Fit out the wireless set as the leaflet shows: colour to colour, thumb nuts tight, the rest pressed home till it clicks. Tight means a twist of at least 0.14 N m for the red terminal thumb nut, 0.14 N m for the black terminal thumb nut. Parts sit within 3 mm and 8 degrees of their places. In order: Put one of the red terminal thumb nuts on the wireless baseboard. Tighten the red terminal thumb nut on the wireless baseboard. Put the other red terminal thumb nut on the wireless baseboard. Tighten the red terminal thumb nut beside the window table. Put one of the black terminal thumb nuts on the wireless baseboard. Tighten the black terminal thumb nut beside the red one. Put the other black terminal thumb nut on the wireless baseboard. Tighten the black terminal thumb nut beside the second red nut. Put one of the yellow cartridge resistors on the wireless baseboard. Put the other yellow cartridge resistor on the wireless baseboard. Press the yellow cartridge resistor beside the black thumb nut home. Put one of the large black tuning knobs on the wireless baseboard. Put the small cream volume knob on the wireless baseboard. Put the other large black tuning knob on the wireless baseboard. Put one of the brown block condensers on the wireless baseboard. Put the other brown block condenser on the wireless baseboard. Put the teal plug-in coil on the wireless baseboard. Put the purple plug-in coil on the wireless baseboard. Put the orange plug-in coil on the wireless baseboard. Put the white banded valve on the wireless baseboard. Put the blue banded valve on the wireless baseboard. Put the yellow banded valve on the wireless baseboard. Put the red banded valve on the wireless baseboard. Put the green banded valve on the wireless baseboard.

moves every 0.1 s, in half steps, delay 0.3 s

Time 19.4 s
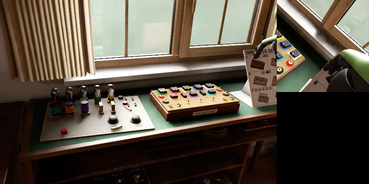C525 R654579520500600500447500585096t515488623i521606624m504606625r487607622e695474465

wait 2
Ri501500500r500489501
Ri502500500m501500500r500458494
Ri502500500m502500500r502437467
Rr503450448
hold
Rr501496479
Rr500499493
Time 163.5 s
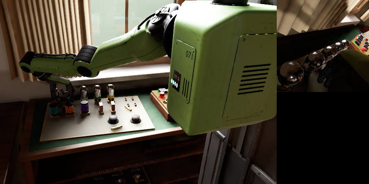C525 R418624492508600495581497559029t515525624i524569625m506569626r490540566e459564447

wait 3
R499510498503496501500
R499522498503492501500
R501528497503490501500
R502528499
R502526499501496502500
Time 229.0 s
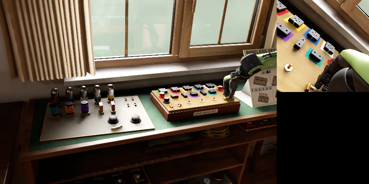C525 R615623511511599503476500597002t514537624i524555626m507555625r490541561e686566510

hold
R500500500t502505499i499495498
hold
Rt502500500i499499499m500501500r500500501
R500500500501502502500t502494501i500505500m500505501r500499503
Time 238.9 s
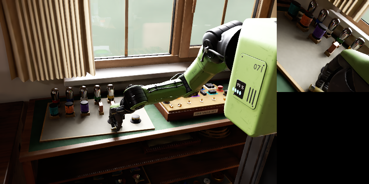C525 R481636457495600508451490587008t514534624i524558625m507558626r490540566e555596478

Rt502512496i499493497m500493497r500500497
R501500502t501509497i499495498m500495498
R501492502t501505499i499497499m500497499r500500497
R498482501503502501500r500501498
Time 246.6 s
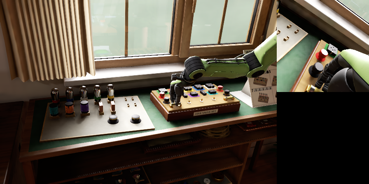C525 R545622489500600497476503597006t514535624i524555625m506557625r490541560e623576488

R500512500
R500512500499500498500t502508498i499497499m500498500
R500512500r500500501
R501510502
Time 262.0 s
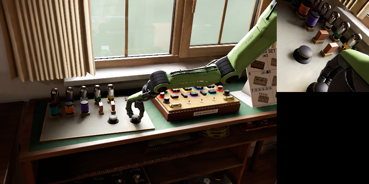C525 R500634474500600500426500568029t515524624i523568625m506569625r490540562e592578475

R502478499503500501500r500501497
R500464500503504501500
R503452501503510501500
R507434503503516501500r499501499
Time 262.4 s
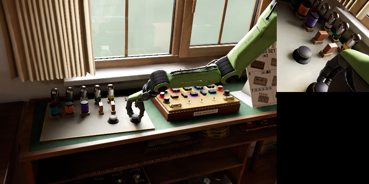C525 R501633475499600501426499568029t515524624i524568625m506569625r490540559e592578475

R514426507504522499500
R521440510503526498500t501514497m500492497r500501499
R523462509502526499500i499493498r500502499
R513482506500516500500
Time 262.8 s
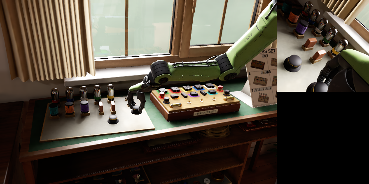C525 R502621475499600503433497574029t515524624i524568625m506569625r490541557e591576478

hold
hold
R500500500
hold
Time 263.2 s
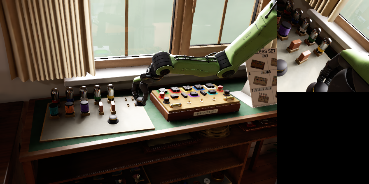C525 R505614477500600504445496583028t515524624i524567625m507569625r490543556e589574481

B495500500
B485500500
B474500500
R508496502500500500500 B464500500
B456500500
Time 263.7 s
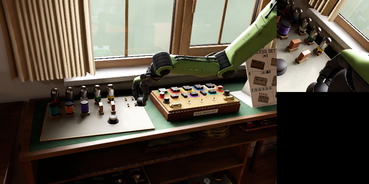C525 R506614477500600504444496583028t515524624i524567625m507569625r490544556e590574481

B448500500
B442500500
B437500500
B434500500
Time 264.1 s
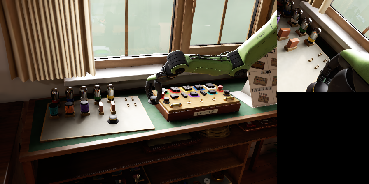C525 R523614483500600505444496583028t515524624i524567625m507569625r490544556e604574485

B433500500
B434500500
B436500500
B440500500
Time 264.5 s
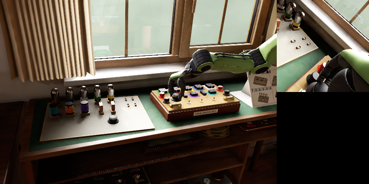C525 R549614491500600504444496583028t515524624i524567625m507569625r490544556e630574494

B446500500
Rm499493498 B454500500
B462500500
B471500500
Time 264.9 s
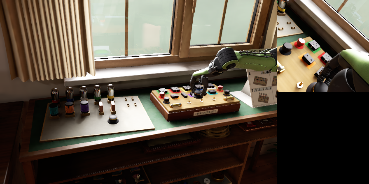C525 R575614500500600504444496583028t515524624i524567625m507569625r490544556e656574502

B482500500
Rt501512498i499494499m500494499 B492500500
Rt501510498i499495499m500496499
hold
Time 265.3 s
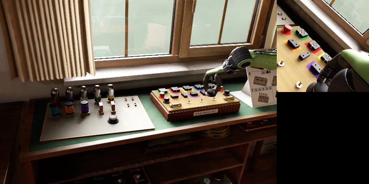C525 R590614505500600504444496583028t515524624i524567625m506569625r490544556e673574508

hold
hold
R508498504498508501500
R514500507498516501500
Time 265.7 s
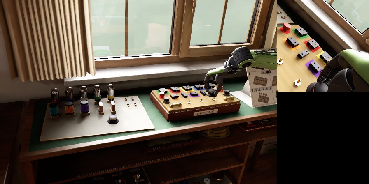C525 R590614505500600505444496583029t515524624i524568625m506569626r490544556e675574508

R520504513498526504500
R523506513496530505500
R517510511497522502500
R508514504497512502500
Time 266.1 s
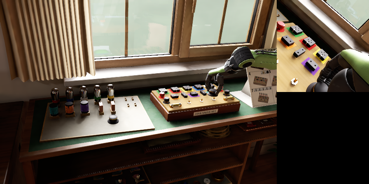C525 R593614506500600504452497587029t515524624i524568625m506569626r490544556e675573509

R503510501
hold
R500500500
hold
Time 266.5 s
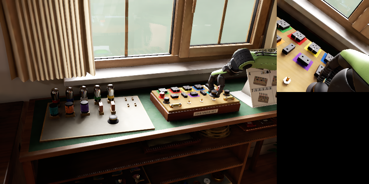C525 R596617508497600501465498594029t515524624i524568625m506569626r490544556e676574509

Rt501512497i499494498m500494498
R499502498501502497500t502517495i498491497m500492497
R499506498499502496500t502518495
R500508500t502519495i499490497m500491497
R500510500i499490498
R500514500499498498500
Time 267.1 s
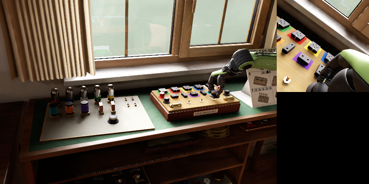C525 R596617508498600501465498594028t515524624i524567625m506569625r490544556e676574509

R500514500
R500512500498498501500
R500510500
R500508500500498500500
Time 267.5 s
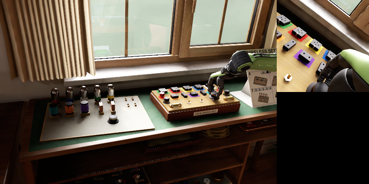C525 R596620508500600500465500594028t515525624i524567625m506569625r490544556e676575508

R500508500500498500500
R500510500t502521495i498489497m500490497
Rt502524493i498488496m500489497
R501510502t502526492i498487496m500488496
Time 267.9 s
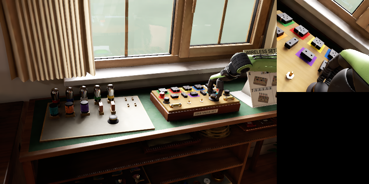C525 R595622508500600500464500593028t515524624i524567625m506569625r490544556e676575507

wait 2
R500504500
R500498500
R500498500
R500496500
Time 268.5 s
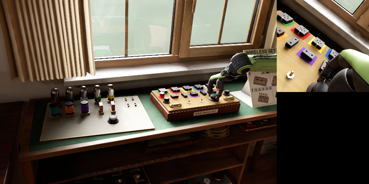C525 R595622508499600500463500593027t515525624i523567625m507568625r490544556e676575507

hold
hold
R500498500500502500500t501520494i499490497m499491497
Rt500507499i500497499m500497499
Rt500499500i500501500m500501500
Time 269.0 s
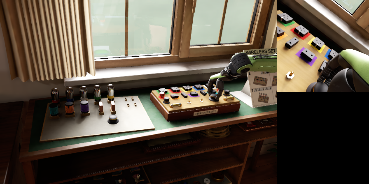C525 R595622508500600500464500593028t515524624i523567625m507568625r490544556e676575507

R500496500t500498500i500502500m500502500
R500484500503500501500t500497500i499503500m500503500
R500468500t500497500i500504500m500504500
R498448504507506503500t500496500i500505500m500505500r500498504
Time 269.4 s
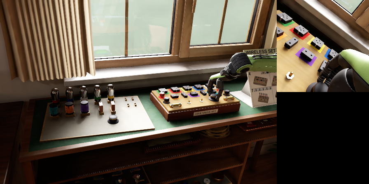C525 R595622508500600500464500593031t515522625i524568625m506569625r490544556e676575507

R496432512508512504500t500498500m500503500r500497506
R497424531512520507500r500497507
R497426550513526506500t500506500i500496500m500495500r500499507
R498442566513532506500
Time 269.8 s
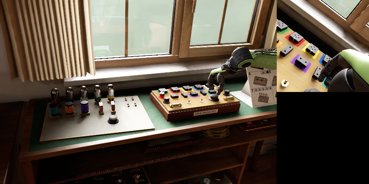C525 R595613509498600503467496594040t515519625i523573625m506574625r490542558e675573509

R498460576513534506500
R499476570511530505500t500507499i500498500m500497499
R500488555508524504500t500501500i500501500m500499500
R502496532505514504500i500500501
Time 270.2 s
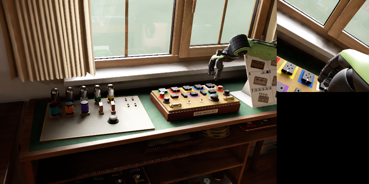C525 R594599521495599513488486598032t515523625i523570625m506570625r490540566e669567514

hold
Ri500499500
Rt500499500
R500500500
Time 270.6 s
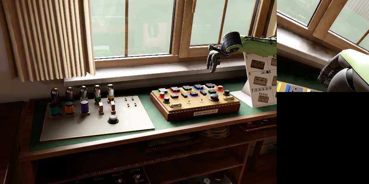C525 R594597531495598519503481598029t515525624i523570626m506569625r490541566e667562517

B503500500
B508500500
B514500500
B520500500
B526500500
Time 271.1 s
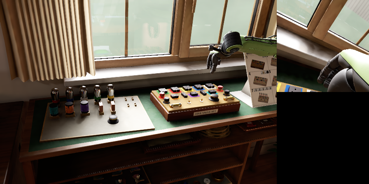C525 R594596531494598519503481598029t515524624i523569625m506569625r490541566e667562517

B531500500
B536500500
B541500500
B546500500
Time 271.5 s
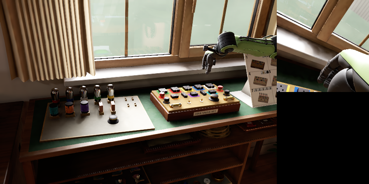C525 R586596528494598519503481598030t515524624i523569625m506569625r490541566e659562515

B551500500
B555500499
B558500499
B562500500
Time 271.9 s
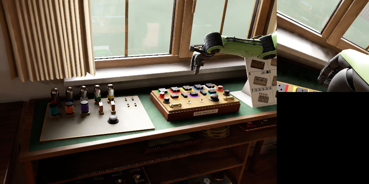C525 R569596523494598519503481598030t515524624i523569625m506569625r490541566e642562509

B565500500
B567500500
B569500500
B571500500
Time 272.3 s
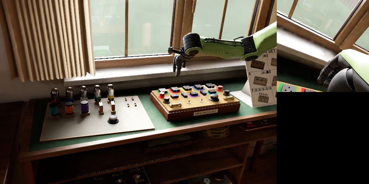C525 R545596515494598519503481598030t515524624i523569625m506569625r490541566e618562501

B572500499
B573500499
B574500500
B574500500
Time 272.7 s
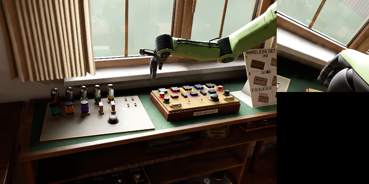C525 R516597506494598519503481598030t515524624i523569625m506569625r490541566e589562492

B573500500
B571500500
B569500500
B568500499
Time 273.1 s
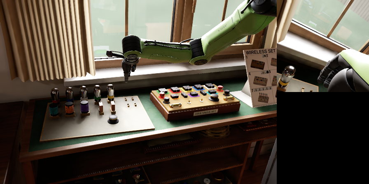C525 R486597496495598519503481598030t515524624i523569625m506569625r490541566e559562482

B566500499
B563500500
B559500500
B556500500
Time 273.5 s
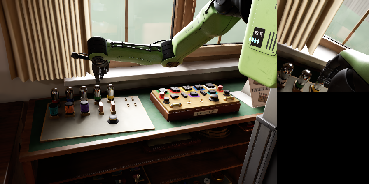C525 R457597486495598519503481598030t515524624i523569625m506569625r490541566e530562473

B552500500
B547500500
B542500500
B538500500
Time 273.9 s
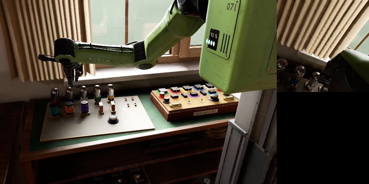C525 R431597478495598519503481598030t515524624i523569625m506569625r490541566e505562465

B533500500
B527500499
B521500499
R503498501 B516500500
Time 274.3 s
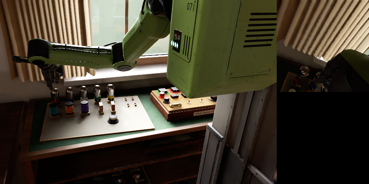C525 R413597473495598519503481598030t515524624i523569625m506569625r490541566e487562459

B510500500
hold
hold
hold
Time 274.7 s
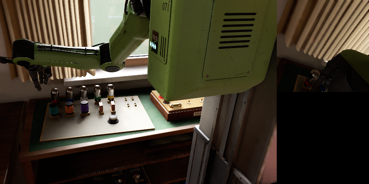C525 R404597470495598519503481598030t515524624i523569625m506569625r490541566e477562456

R502502499
R499516498e500514500
R499532498e500532500
R500544500e500542500
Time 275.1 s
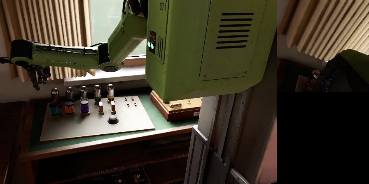C525 R404596470495598519503481598030t515524624i523569625m506569625r490541566e476562456

R500552500e502546499
R500552500e502546499
R499546498e500544500
R499544498e500544500
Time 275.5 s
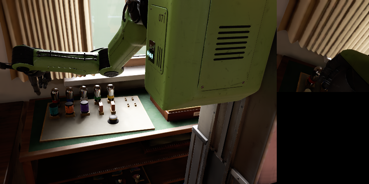C525 R403603470495598519503481598030t515524624i523569625m506569625r490541566e477568456

R500538500e498542501
R500524500e497534502
hold
hold
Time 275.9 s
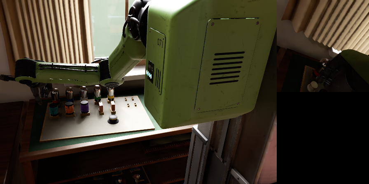C525 R403614469494598519503481598030t515524624i523569625m506569625r490541566e477579455

hold
hold
hold
R496506515499508498500
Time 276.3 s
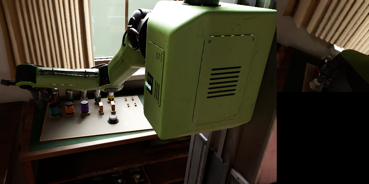C525 R403617470494598519503481598030t515524624i523569625m506569625r490541566e476583456

R494508531498518497500
R489512541495530496500
R488516547493538497500
R491518544492542498500
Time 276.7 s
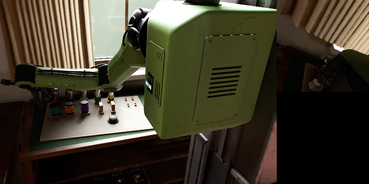C525 R403617472496598519507481598030t515524624i523569625m506569625r490541566e476583455

R495518539490544499500
R500516532490546499500
R504514524490546499500
R509510518493544500500
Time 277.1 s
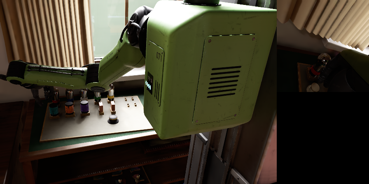C525 R401621481503599513535487593030t515524624i523569625m506569625r490541566e467580451

R512506514494540499500
R513502513496538501500
R513500513497536499500
R512498511498528501500
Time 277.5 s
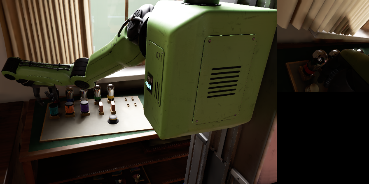C525 R402624486506600504564493576030t515524624i523569625m506569625r490541566e455575446

R509498511498522501500
R507498507500512500500
hold
hold
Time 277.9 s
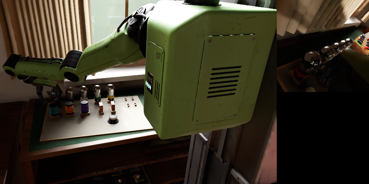C525 R405624488506600500581495559030t515524624i523569625m506569625r490541566e449568444

R499500498500500500500
hold
R500502500
R499508503501500502500
R499516506499500503500
R500520507498500504500
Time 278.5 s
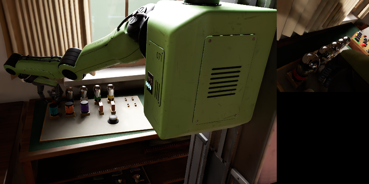C525 R405624489506600500583495556030t515524624i523569625m506569625r490541566e448566444

R499522506498500504500
R501524502
R500522500499500503500
R500518500
